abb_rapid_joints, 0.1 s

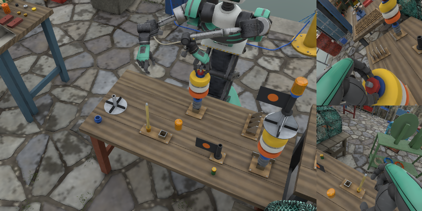R joints 72 48 -29 92 69 -85 28, 610 -243 411, -3 33 -94, 100 9 0, 39, tips 15 10 115, 15 84 116, 6 43 74, -10 40 66, -22 40 59. L joints 131 -2 -113 79 116 -112 167, 459 -2 359, 1 2 -100, 13 -99 -1, 34, tips 15 -19 124, 23 -67 126, 6 -67 125, -10 -40 65, -22 -39 59. Torso joints 191. Base. Camera 1692 352 1523, -58 -30 -76, -44 90 -2
T_ROB_R: MoveAbsJ [71.8,47.6,-29.5,91.9,69.4,-85.4,28.2], vmax, fine, tool0;
T_ROB_R: g_MoveTo 38.7;
T_ROB_R: Set_thumb [14.9,9.9,114.9];
T_ROB_R: Set_index [14.5,84.0,115.6];
T_ROB_R: Set_middle [6.3,43.4,73.9];
T_ROB_R: Set_ring [-9.5,40.0,65.8];
T_ROB_R: Set_little [-21.7,39.5,59.3];
T_ROB_L: MoveAbsJ [130.6,-1.8,-112.7,79.0,115.8,-112.4,167.1], vmax, fine, tool0;
T_ROB_L: g_MoveTo 33.6;
T_ROB_L: Set_thumb [15.1,-18.5,124.3];
T_ROB_L: Set_index [23.5,-67.5,125.5];
T_ROB_L: Set_middle [5.9,-66.7,125.3];
T_ROB_L: Set_ring [-9.6,-40.0,65.5];
T_ROB_L: Set_little [-21.6,-38.7,59.5];
Set_torso [190.9];
Set_base [0.0,0.0,0.0];

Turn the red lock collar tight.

T_ROB_R: g_MoveTo 39.1;
T_ROB_R: Set_thumb [14.7,9.9,114.9];
T_ROB_R: Set_middle [6.2,43.4,73.6];
T_ROB_R: Set_ring [-9.5,40.1,65.6];
T_ROB_R: Set_little [-21.5,39.5,58.6];
T_ROB_L: MoveAbsJ [130.7,-1.8,-112.6,79.2,115.6,-112.3,166.6], vmax, fine, tool0;
T_ROB_L: g_MoveTo 17.1;
T_ROB_L: Set_thumb [16.1,-28.5,122.3];
T_ROB_L: Set_index [23.5,-61.5,123.5];
T_ROB_L: Set_middle [5.9,-62.0,123.3];
T_ROB_L: Set_ring [-9.6,-40.0,62.6];
T_ROB_L: Set_little [-20.7,-39.7,56.6];
Set_base [-0.1,-0.1,0.0];
